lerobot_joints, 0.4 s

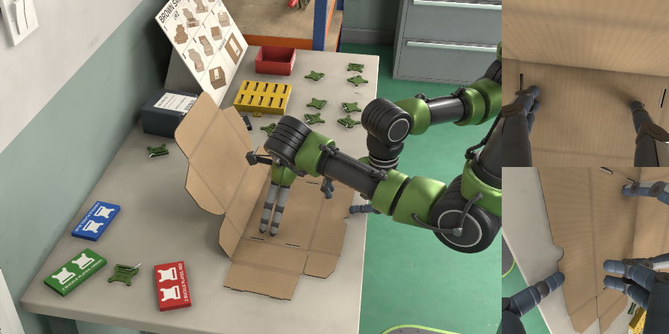R joints -43 -15 112 2 -100 43, 364 -30 22, 60 -1 -80, 80 0 60, 49, tips 0 -35 129, 12 31 131, -12 31 130. L joints -21 4 93 34 -75 105, 492 8 17, 16 2 -99, 0 -100 -2, 126, tips 0 76 145, 12 -74 147, -12 -75 146. Torso joints 686. Base. Camera 278 985 868, 21 -77 -60, -97 -26 -1
{"right_j1.pos": -42.5, "right_j2.pos": -14.9, "right_j3.pos": 112.4, "right_j4.pos": 2.2, "right_j5.pos": -100.2, "right_j6.pos": 43.3, "right_grip.pos": 39, "right_thumb_x.pos": 0.0, "right_thumb_y.pos": -35.3, "right_thumb_z.pos": 129.4, "right_index_x.pos": 11.5, "right_index_y.pos": 31.0, "right_index_z.pos": 131.1, "right_middle_x.pos": -11.5, "right_middle_y.pos": 30.7, "right_middle_z.pos": 130.5, "left_j1.pos": -21.0, "left_j2.pos": 3.7, "left_j3.pos": 92.8, "left_j4.pos": 34.2, "left_j5.pos": -75.5, "left_j6.pos": 105.3, "left_grip.pos": 100, "left_thumb_x.pos": 0.0, "left_thumb_y.pos": 76.1, "left_thumb_z.pos": 145.4, "left_index_x.pos": 11.5, "left_index_y.pos": -74.1, "left_index_z.pos": 146.5, "left_middle_x.pos": -11.5, "left_middle_y.pos": -75.0, "left_middle_z.pos": 146.2, "t1.pos": 685.7, "forward.pos": 0.0, "left.pos": 0.0, "turn_left.pos": 0.0}

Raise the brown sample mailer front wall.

{"right_j1.pos": -41.8, "right_j2.pos": -14.2, "right_j3.pos": 114.3, "right_j4.pos": 1.2, "right_j5.pos": -101.7, "right_j6.pos": 42.6, "right_grip.pos": 30, "right_thumb_x.pos": 0.0, "right_thumb_y.pos": -26.2, "right_thumb_z.pos": 130.6, "right_index_x.pos": 11.5, "right_index_y.pos": 30.9, "right_index_z.pos": 131.2, "right_middle_x.pos": -11.5, "right_middle_y.pos": 30.1, "right_middle_z.pos": 130.6, "left_j1.pos": -21.0, "left_j2.pos": 3.1, "left_j3.pos": 91.2, "left_j4.pos": 34.6, "left_j5.pos": -74.4, "left_j6.pos": 104.5, "left_grip.pos": 94, "left_thumb_x.pos": 0.0, "left_thumb_y.pos": 72.1, "left_thumb_z.pos": 146.2, "left_index_x.pos": 11.5, "left_index_y.pos": -74.1, "left_index_z.pos": 146.5, "left_middle_x.pos": -11.5, "left_middle_y.pos": -64.0, "left_middle_z.pos": 150.1, "t1.pos": 684.5, "forward.pos": 0.2, "left.pos": 0.2, "turn_left.pos": 0.0}
